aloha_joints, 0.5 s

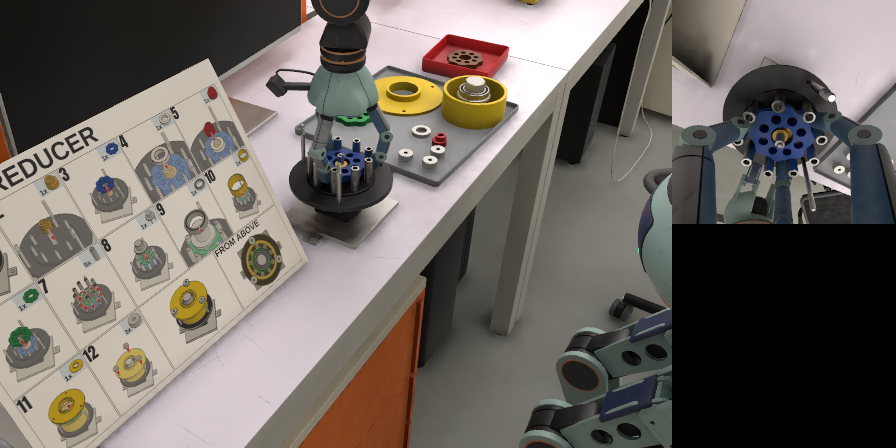R joints -20 34 101 -6 37 115, 456 172 93, 0 0 -100, -2 -100 0, 66, tips 0 -42 147, 36 19 146, -36 19 146. Torso joints 253. Base. Camera -3 917 657, 42 -67 -61, -85 -53 0
[-0.346, 0.589, 1.764, -0.096, 0.643, 2.006, 0.47, 0.000, -0.042, 0.147, 0.036, 0.019, 0.146, -0.036, 0.019, 0.146, 0.253, 0.000, 0.000, 0.000]

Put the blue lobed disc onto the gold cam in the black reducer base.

[-0.345, 0.601, 1.768, -0.098, 0.627, 2.008, 0.36, 0.000, -0.031, 0.144, 0.026, 0.012, 0.144, -0.028, 0.012, 0.145, 0.253, 0.000, 0.000, 0.000]
